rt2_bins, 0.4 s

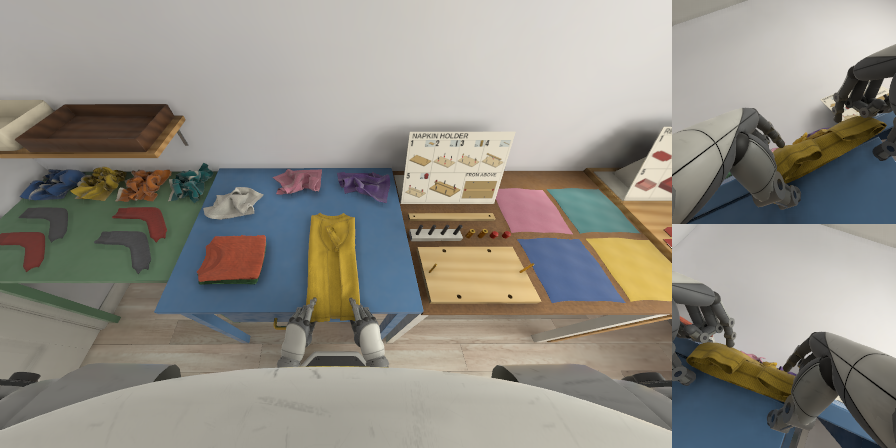R 320 -52 773, 78 31 -55, 57 1 82, 42, tips 12 11 134, 17 91 135, 7 47 80, -11 43 72. L 320 71 773, 78 -30 -55, -57 0 -82, 42, tips 12 -11 134, 16 -91 136, 7 -47 80, -11 -43 72. Base. Head 0 54. Camera 124 0 1529, 59 0 -81, 0 -100 0

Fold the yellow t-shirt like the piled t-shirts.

0 132 129 137 129 128 128 163 128 128 128 128 125 128 128 128 128 128 128 128 132 128 138 128 128 128 167 127 127 128 128 131 128 128 128 128 128 128 127 128 128 128 128 128
